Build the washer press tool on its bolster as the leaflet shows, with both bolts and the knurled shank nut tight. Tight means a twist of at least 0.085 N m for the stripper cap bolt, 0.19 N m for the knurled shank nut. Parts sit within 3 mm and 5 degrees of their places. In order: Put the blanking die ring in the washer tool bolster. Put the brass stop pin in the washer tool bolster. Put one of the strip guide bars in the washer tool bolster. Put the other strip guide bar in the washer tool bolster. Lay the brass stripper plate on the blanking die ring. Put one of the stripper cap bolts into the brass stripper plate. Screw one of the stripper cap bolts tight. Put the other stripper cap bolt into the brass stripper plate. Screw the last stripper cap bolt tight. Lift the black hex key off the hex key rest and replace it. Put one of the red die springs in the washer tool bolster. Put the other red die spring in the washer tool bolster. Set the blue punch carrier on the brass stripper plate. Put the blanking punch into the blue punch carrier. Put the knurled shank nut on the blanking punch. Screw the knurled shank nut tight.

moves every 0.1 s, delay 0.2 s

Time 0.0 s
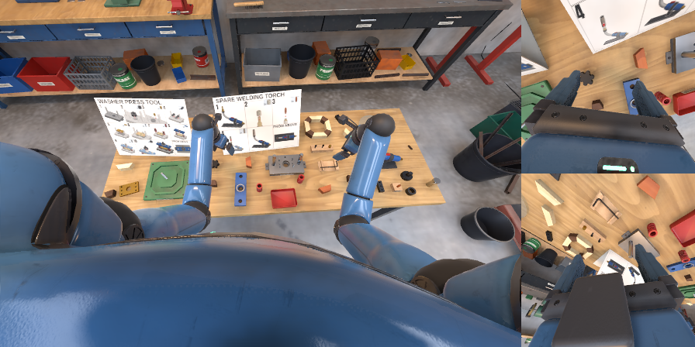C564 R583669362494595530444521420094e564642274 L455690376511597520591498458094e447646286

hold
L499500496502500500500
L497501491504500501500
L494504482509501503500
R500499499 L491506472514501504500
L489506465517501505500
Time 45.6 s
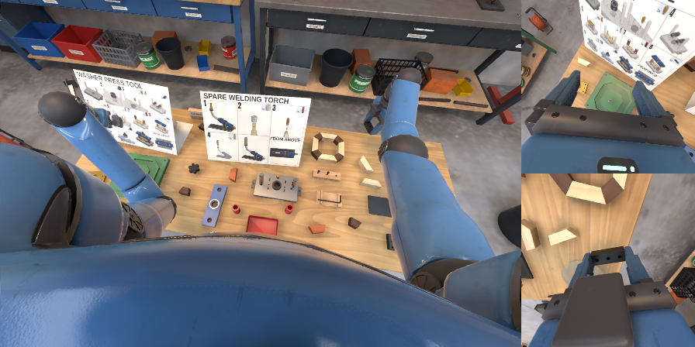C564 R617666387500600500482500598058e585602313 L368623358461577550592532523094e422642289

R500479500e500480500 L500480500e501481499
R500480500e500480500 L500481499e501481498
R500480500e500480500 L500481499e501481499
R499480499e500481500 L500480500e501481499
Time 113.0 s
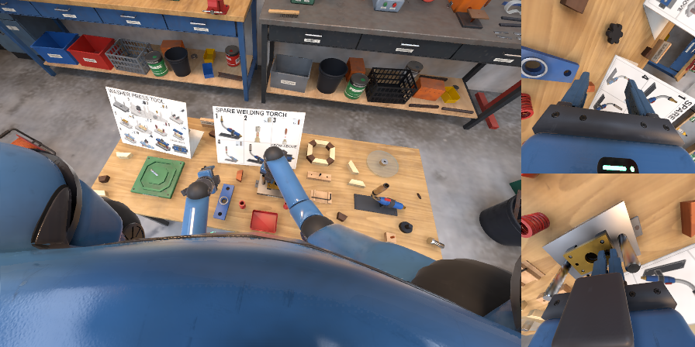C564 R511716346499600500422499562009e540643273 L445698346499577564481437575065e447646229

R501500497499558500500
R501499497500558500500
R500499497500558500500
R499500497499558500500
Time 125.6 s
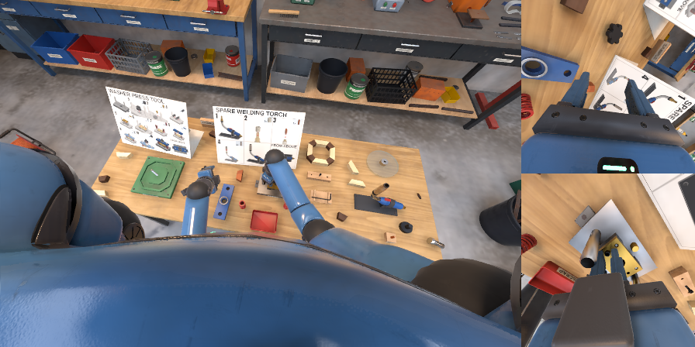C564 R512717344500600500555500583014e541643271 L445698346499577564481437575065e447646229

R500500503500442499500
R499500504500442500500
R498499504500442500500
R498500503500442500500
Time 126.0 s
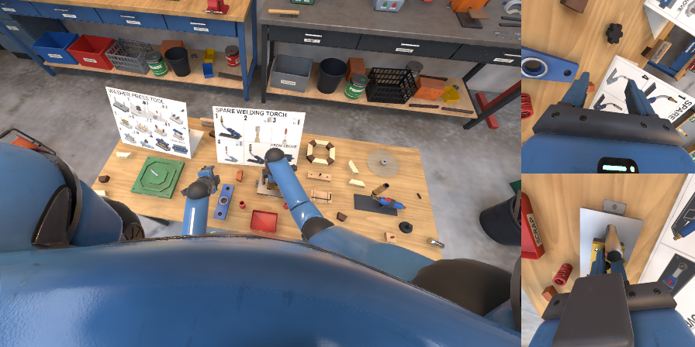C564 R512717346500600500459500591014e540643273 L445698346499577564481437575065e447646229

R497500502500442500500
R497499501500442500500
R497499501501446500500
R498500500501467500500
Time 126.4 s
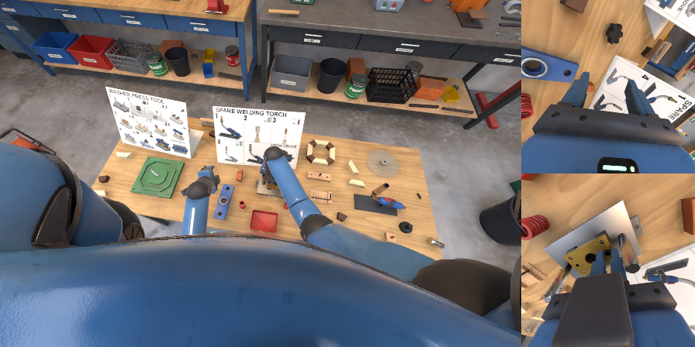C564 R511717347500600500403500526014e539642274 L445698346499577564481437575065e447646229

R499500500500489500500
hold
hold
R500500500500501500486
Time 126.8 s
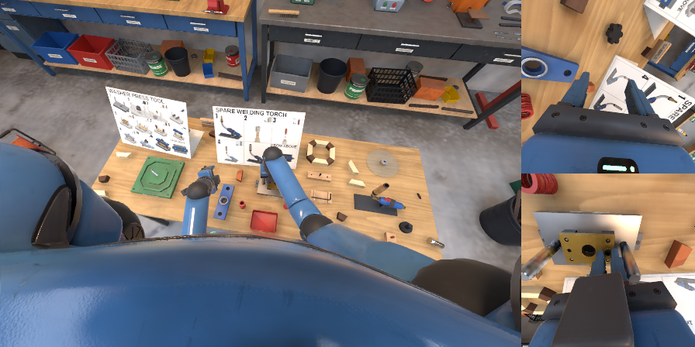C564 R510717347500600500400500496014e539642274 L445698346499577564481437575065e447646229

hold
R500500500500501500500
R500500499500505500500
R502499499500524501500
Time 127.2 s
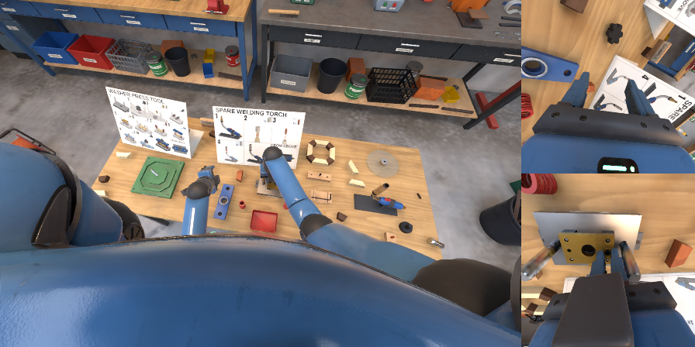C564 R510717347500600500400500497014e539642274 L445698346499577564481437575065e447646229

R503499499500545501500
R504499498500555500500
R503499497500558500500
R503499497499559500500
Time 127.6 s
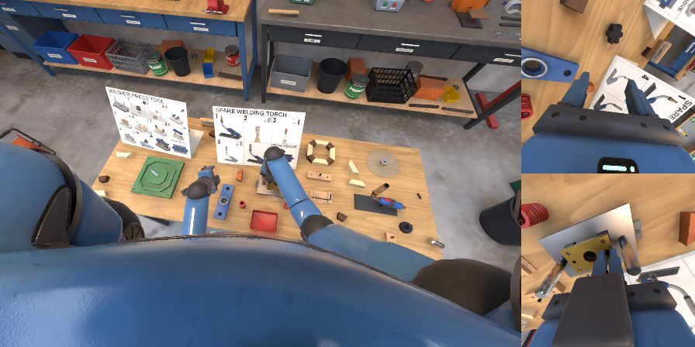C564 R511717347500600500410499543009e540642273 L445698346499577564481437575065e447646229

R502500497499558500500
R501500496500558500500
R500499496500558500500
R499499497499558500500
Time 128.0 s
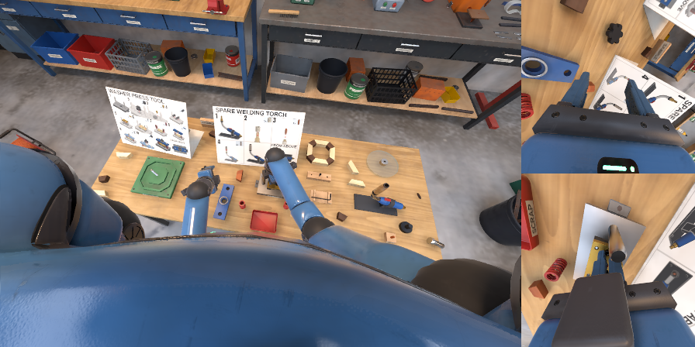C564 R512717345500600500488499599009e540643272 L445698346499577564481437575065e447646229

R498499497499558500500
R498500498500558500500
R497500498500558500500
R497500499501558500500
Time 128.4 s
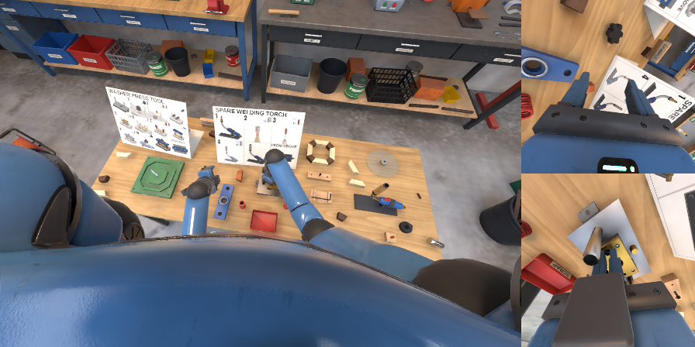C564 R512717344500600500562500579009e540643271 L445698346499577564481437575065e447646229

R496500500501558500500
R496500501500558501500
R497499501500554501500
R498499501500533500500
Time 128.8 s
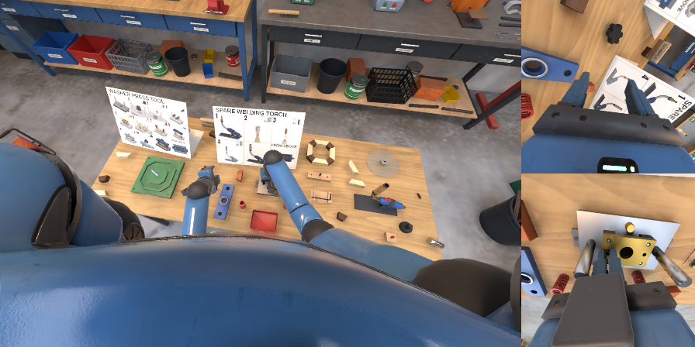C564 R510717343500600500599500490009e540643271 L445698346499577564481437575065e447646229

R500499501500511500500
hold
hold
R501499501501499500514
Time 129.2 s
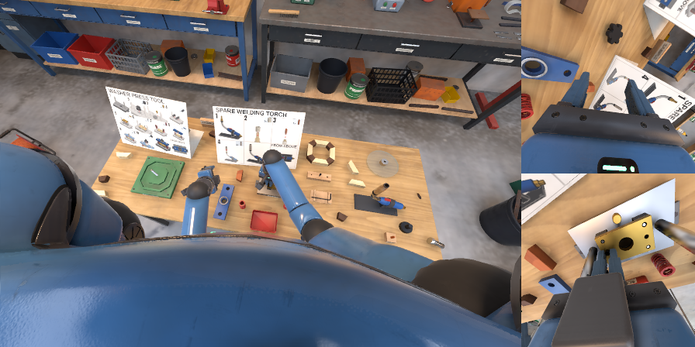C564 R509717343500600499592500461009e540643271 L445698346499577564481437575065e447646229

R501499501501499500505
hold
R501499501500494500500
R502500500500474500500
R503501499500454499500
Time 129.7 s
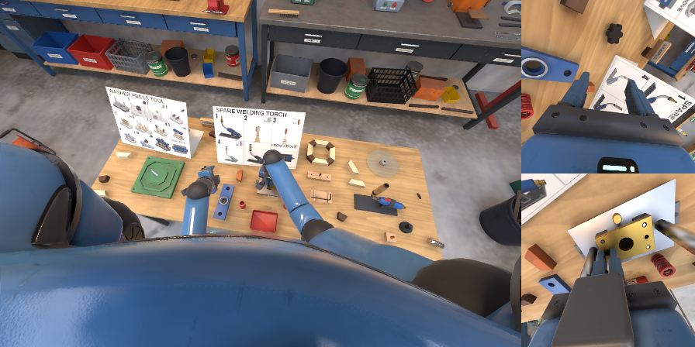C564 R509717343500600500592500462016e540643271 L445698346499577564481437575065e447646229

R503500499500445499500
R503500500500443500500
R504500501500442500500
R503500502500442500500
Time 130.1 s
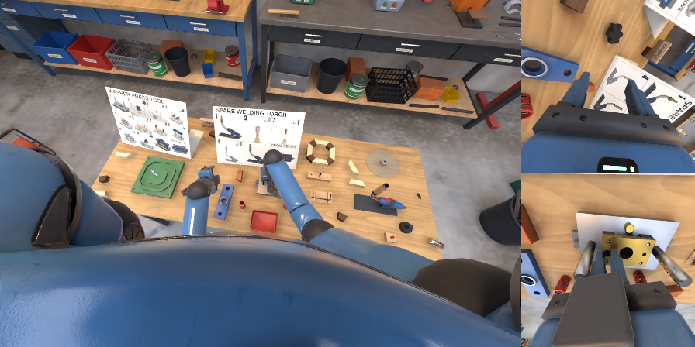C564 R511717343500600500595500531014e540643270 L445698346499577564481437575065e447646229

R502500503500442500500
R502500504500442500500
R501499504500442500500
R500499504501442500500
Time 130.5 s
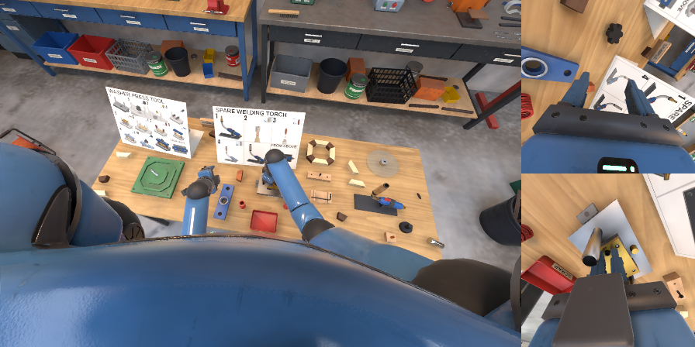C564 R512717344500600500536500593014e540643272 L445698346499577564481437575065e447646229

R499499503501442500500
R498500503500442500500
R498500503500442500500
R497500502500442500500
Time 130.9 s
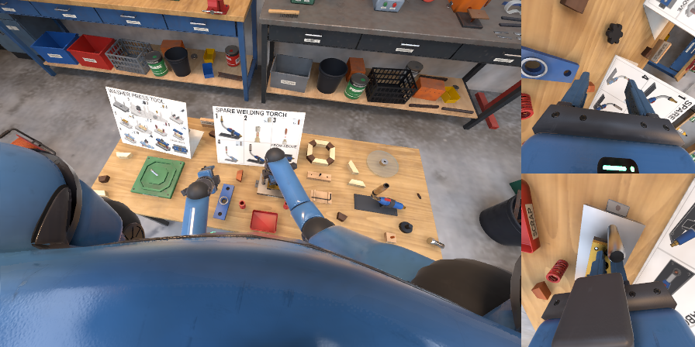C564 R512717346500600500460500591014e540643272 L445698346499577564481437575065e447646229

R496500501501442500500
R497499501501446500500
R498499500500467500500
R499500500500489500500
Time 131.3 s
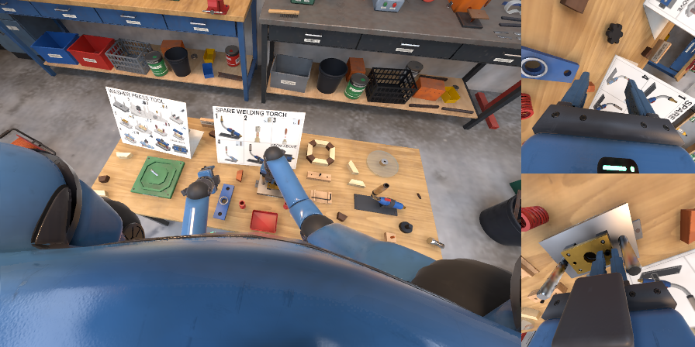C564 R510717347500600500403500525014e539642274 L445698346499577564481437575065e447646229

R500500500
R501500500500500500500
hold
R500500500500500500486
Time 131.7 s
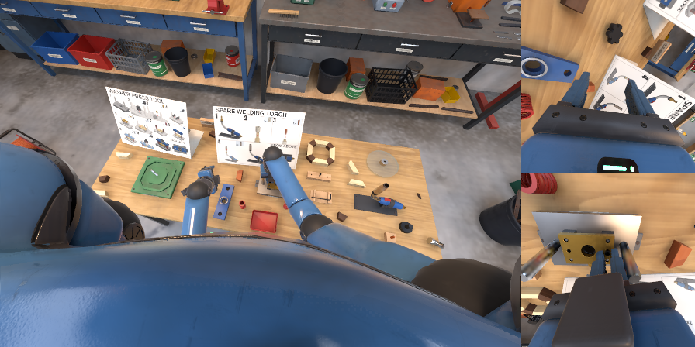C564 R510717347500600500400500496014e539642274 L445698346499577564481437575065e447646229

R500499500500501500500
hold
R500500500500501500500
R501500500500505500500
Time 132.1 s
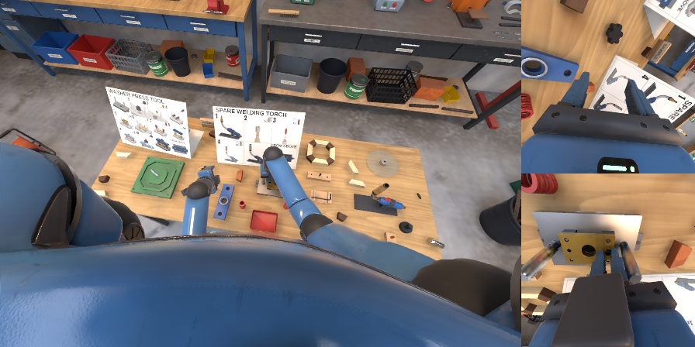C564 R510717347500600500400500496010e539642274 L445698346499577564481437575065e447646229

R502500499500525500500
R503500499500546500500
R504500498500555500500
R503500498500557500500
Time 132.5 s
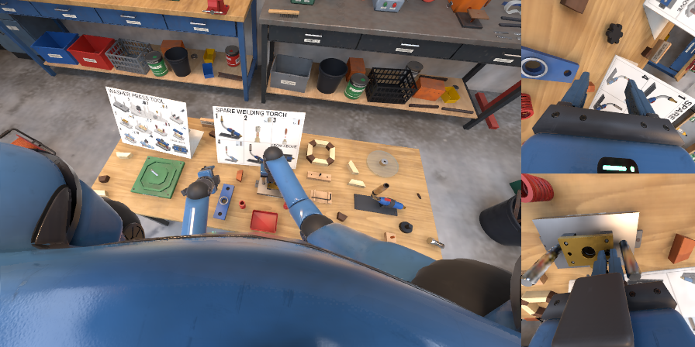C564 R511717347500600500403500524009e539642274 L445698346499577564481437575065e447646229

R503500497500558500500
R502500497499558500500
R501500496499558500500
R500500496500558500500
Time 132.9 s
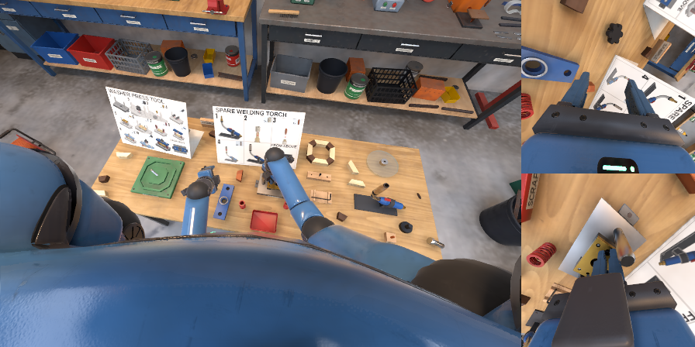C564 R512717346500600501447499585009e540643273 L445698346499577564481437575065e447646229

R499500497500558500500
R499500497500558500500
R498500497500558500500
R497500498500558500500
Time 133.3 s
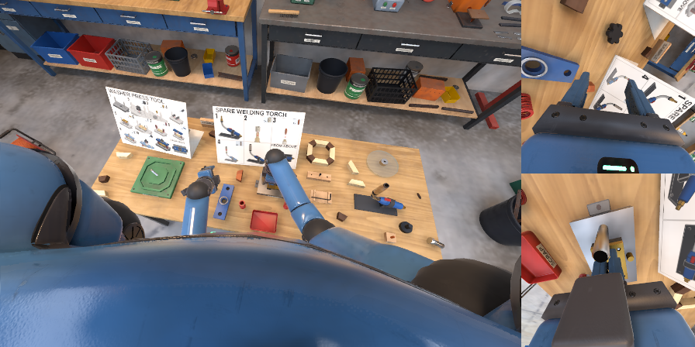C564 R512717344500600500543500590009e540643271 L445698346499577564481437575065e447646229

R497500499500558501500
R497500500500558501500
R497500501500558500500
R497500501500554500500
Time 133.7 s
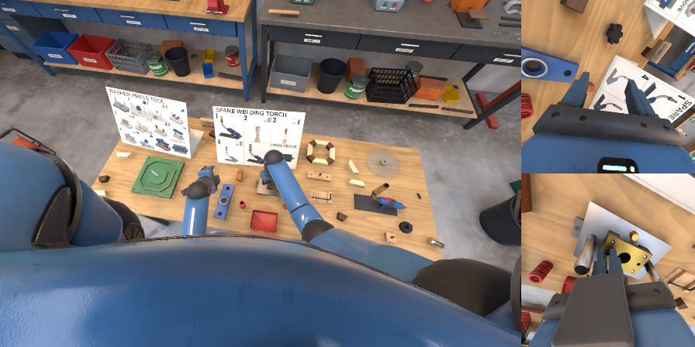C564 R511717343500600500594500534009e540644270 L445698346499577564481437575065e447646229

R498500501500533500500
R500500501500512500500
hold
hold
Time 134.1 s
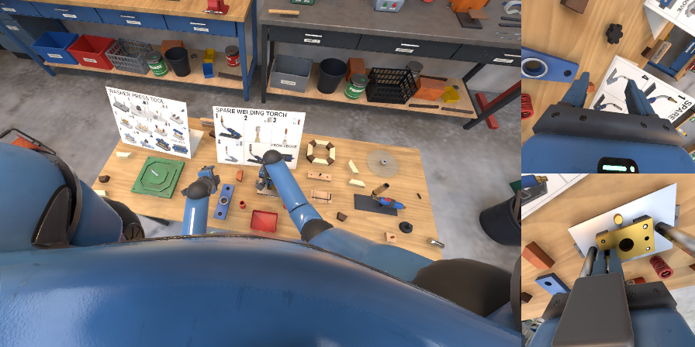C564 R509717343500600500593500463009e540643271 L445698346499577564481437575065e447646229

R501500501500499500515
R501500501500498500505
hold
R501500501501495500500
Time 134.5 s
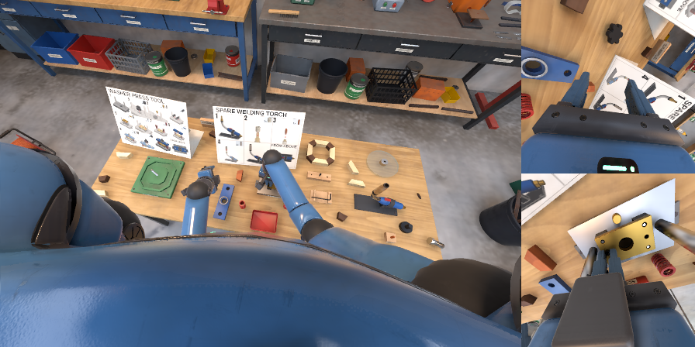C564 R509717343500600500592500462009e540643271 L445698346499577564481437575065e447646229

R501500500501475500500
R500499500500454500500
R502500500500444499500
R503500501500442499500
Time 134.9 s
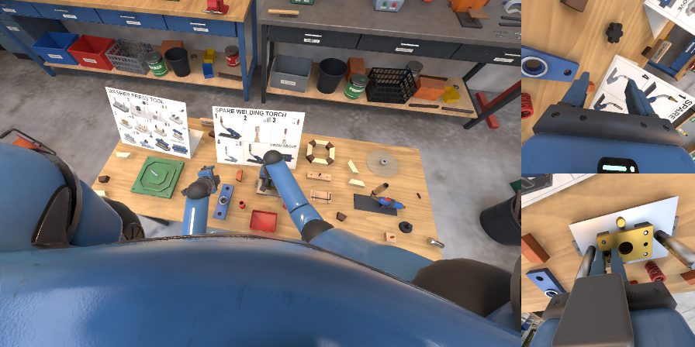C564 R510717343500600500600500498014e540644270 L445698346499577564481437575065e447646229

R504500501500442500500
R504499502500442500500
R503500502500442500500
R502500503500442500500
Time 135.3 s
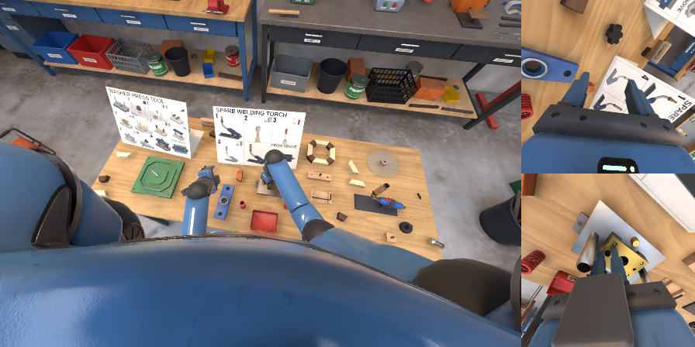C564 R512717344500600500573500569014e541644271 L445698346499577564481437575065e448646229

R501500504500442500500
R499499504500442499500
R498499504501442500500
R498500503500442500500
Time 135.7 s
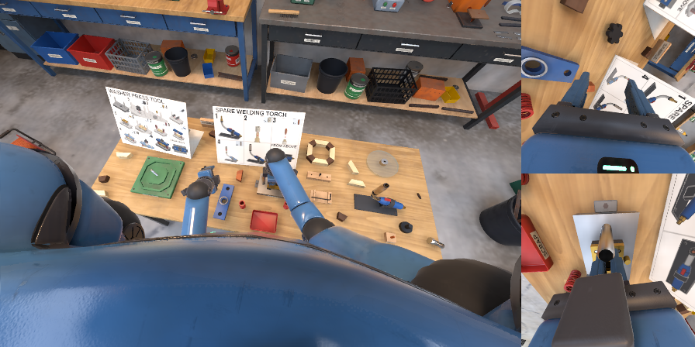C564 R512717345500600500481500598014e540643272 L445698346499577564481437575065e447646229

R499500502500442500500
R498499502500442500500
R497500502501442500500
R496500501501446500500
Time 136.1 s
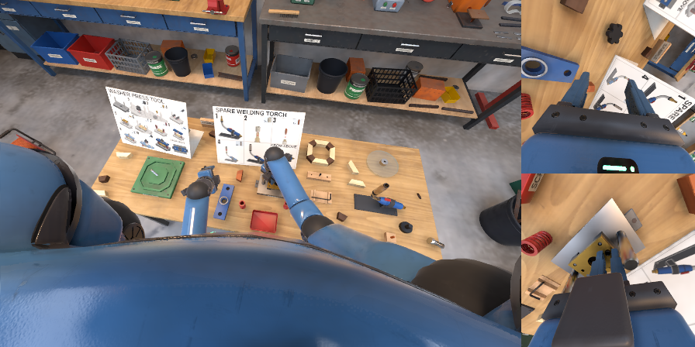C564 R511717346500600500417500556014e540642274 L445698346499577564481437575065e447646229

R497500500500467500500
R499499500
R500499500500499500500
hold
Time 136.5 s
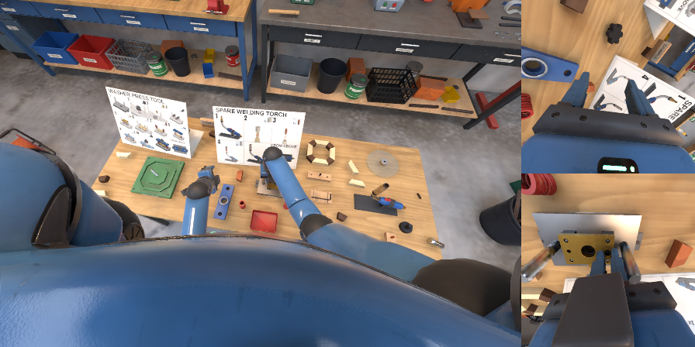C564 R510717347500600500400500496014e539642274 L445698346499577564481437575065e447646229

R500500500500500500486
hold
R500500500500501500500
R500500500500502500500
R501500500500505500500
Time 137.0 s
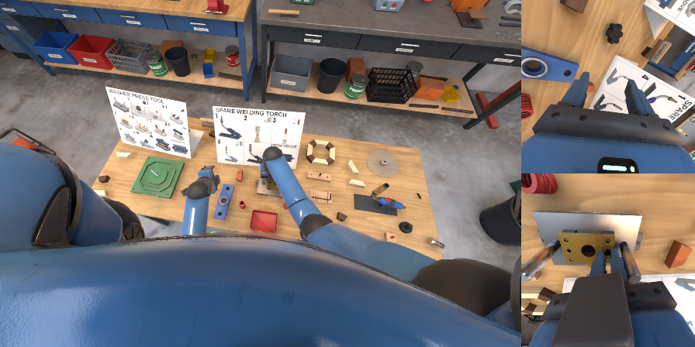C564 R510717347500600500400500496009e539642274 L445698346499577564481437575065e447646229

R502500500500524500500
R504500499500546500500
R504500498500555500500
R503500498500557500500
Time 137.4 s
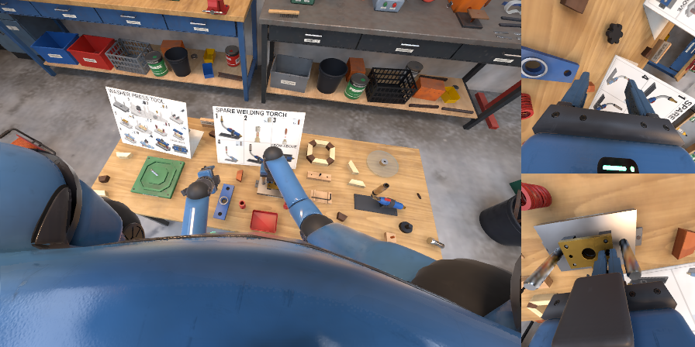C564 R511717347500600500403500523008e539642274 L445698346499577564481437575065e447646229

R503500497500558500500
R502500497500558500500
R501500497499558500500
R500500496499558500500
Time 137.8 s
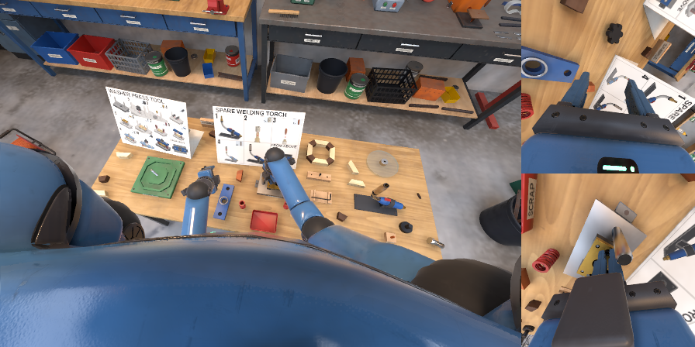C564 R512717346500600500456499590008e540643273 L445698346499577564481437575065e447646229

R499500497500558500500
R499500497500558500500
R498500498500558500500
R497500498500558500500
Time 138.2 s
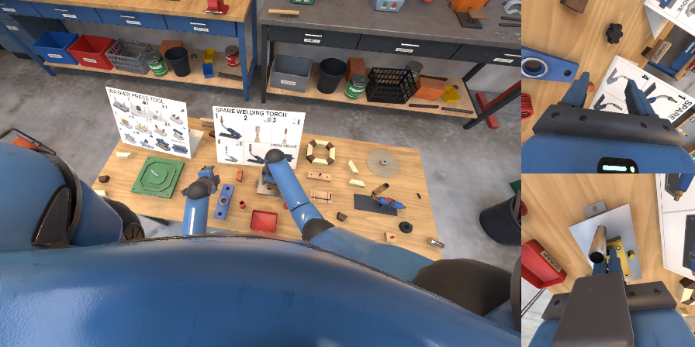C564 R512717344500600500553500585008e540643271 L445698346499577564481437575065e447646229

R497500499500558500500
R497500500500558500500
R497500501500558500500
R497500501500554500500
